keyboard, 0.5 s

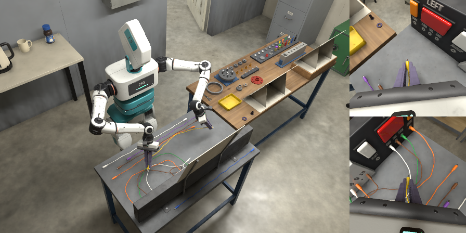R -95 1624 1057, 3 89 -45, -95 16 26, 10. L 327 1620 1396, 51 86 5, 5 2 -100, 10. Base. Camera 1716, 3 74 68, 100 -4 0

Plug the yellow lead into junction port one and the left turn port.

R> d105 r3 w54 k1 q18 l6 x10 L> d40 r4 s6 i1 e18 x10
